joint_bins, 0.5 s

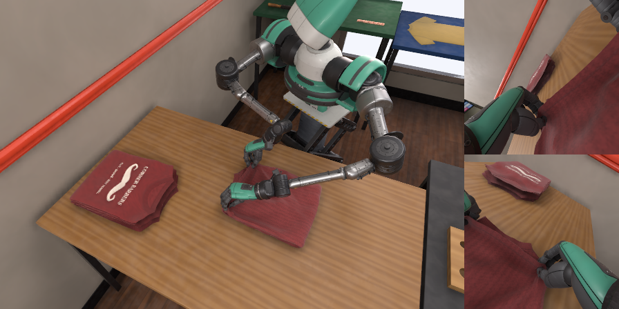R joints 92 4 -100 97 59 -105 159, 437 65 830, 14 18 -97, 48 -87 -10, 0, tips 15 50 121, 22 58 127, 4 56 126, -13 49 122, -28 52 109. L joints 87 55 -100 92 106 -8 -46, 627 149 832, 48 -16 -86, -45 80 -39, 0, tips 14 -44 123, 22 -59 126, 4 -58 126, -12 -51 122, -28 -54 109. Torso joints 212. Base. Camera 959 629 1746, -40 -54 -74, -79 62 -3

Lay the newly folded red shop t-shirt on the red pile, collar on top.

129 135 128 132 126 129 126 30 127 109 132 128 139 130 127 135 129 128 135 128 128 136 128 105 131 155 127 144 126 101 0 128 128 128 128 128 128 128 128 128 128 128 128 128 129 128 128 128 128 128
